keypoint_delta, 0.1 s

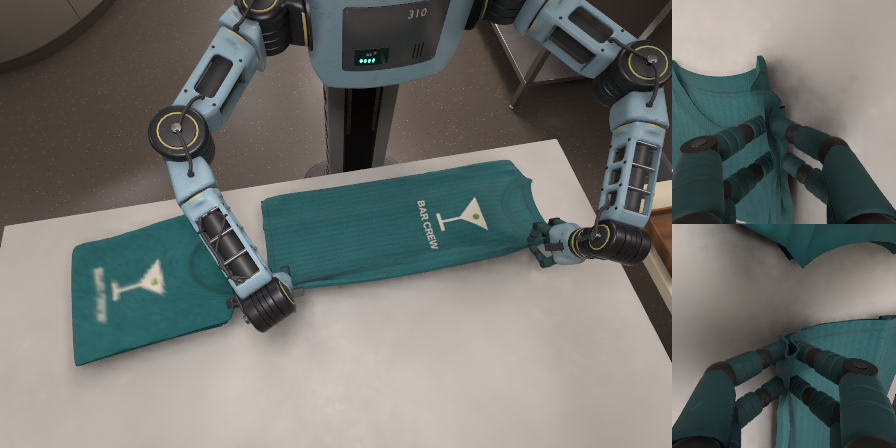R -124 813 213, -6 93 35, -16 -36 92, 0, tips 18 -4 128, 19 12 128, -19 10 128, -19 -6 127. L 461 813 316, -6 93 35, 16 35 -92, 0, tips 19 -4 128, 19 -21 130, -19 -13 128, -19 5 126. Base. Camera 852, -1 91 41, 100 1 0

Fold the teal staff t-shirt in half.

R501510493500498504501501495t500519489i500468479m500470480r500527481 L501510493500498504501501495t500479485i500537479m500528483r500476484 B500500500
